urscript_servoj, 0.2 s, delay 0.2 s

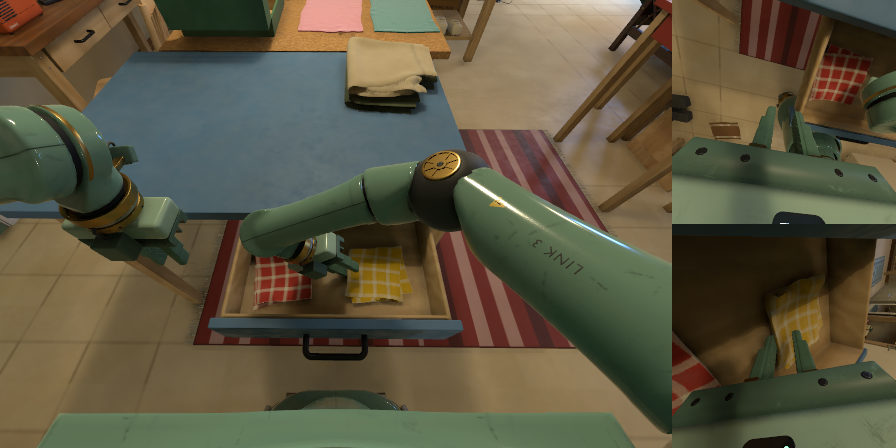R joints 89 -16 -122 67 132 -129 135, 420 -26 699, -1 -68 -73, 0 -73 68, 24. L joints 88 67 -77 139 123 -115 108, 372 258 861, 0 0 -100, 0 -100 0, 24. Torso joints 211. Base. Head 0 57. Camera 194 0 1230, 54 0 -84, 0 -100 0
servoj([1.5600, -0.2850, -2.1251, 1.1758, 2.3070, -2.2467, 2.3571]) # right
rq_move(200) # right
servoj([1.5409, 1.1777, -1.3455, 2.4255, 2.1409, -1.9987, 1.8921]) # left
rq_move(199) # left
set_torso([0.211])
set_base([0.000, 0.000, 0.0000])
set_head([-0.0016, 0.9986])

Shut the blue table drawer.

servoj([1.6257, -0.2825, -2.0668, 1.2328, 2.3320, -2.2253, 2.3607]) # right
set_base([0.000, 0.000, 0.0001])
